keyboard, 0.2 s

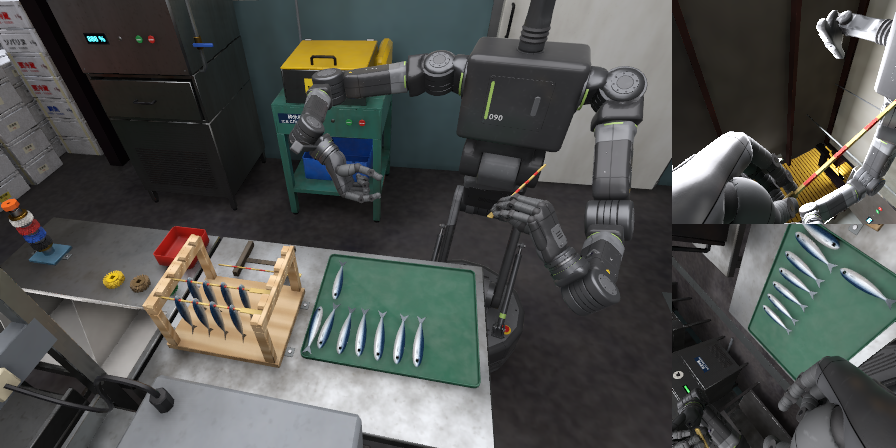R 58 566 734, 92 -5 -38, -10 92 -37, 16, tips 16 25 124, 15 69 125, 6 44 74, -10 40 66, -22 39 60. L 312 547 613, -67 17 72, -1 97 -25, 0, tips 15 -40 124, 22 -54 125, 3 -52 125, -12 -50 121, -27 -51 109. Base. Camera 876, -4 68 73, 100 7 0

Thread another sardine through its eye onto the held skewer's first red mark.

R> d1 x1 L> d1 B -6 29 0.3
